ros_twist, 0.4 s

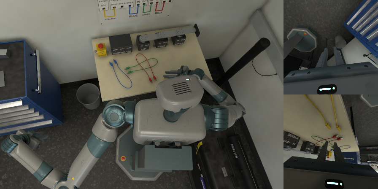R 497 -90 94, 30 67 -67, -91 41 0, 25. L 11 687 143, 30 -17 -94, 49 87 0, 25. Base. Camera -160 185 1395, 35 -7 -93, 2 -100 8

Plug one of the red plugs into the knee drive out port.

right_twist: {linear: {x: -0.033, y: 0.090, z: -0.026}, angular: {x: -0.02, y: 0.01, z: -0.90}}
right_gripper: {position: 0.025}
left_twist: {linear: {x: -0.001, y: 0.000, z: 0.000}, angular: {x: 0.00, y: 0.00, z: 0.00}}
left_gripper: {position: 0.025}
cmd_vel: {linear: {x: 0.000, y: 0.000}, angular: {z: 0.000}}
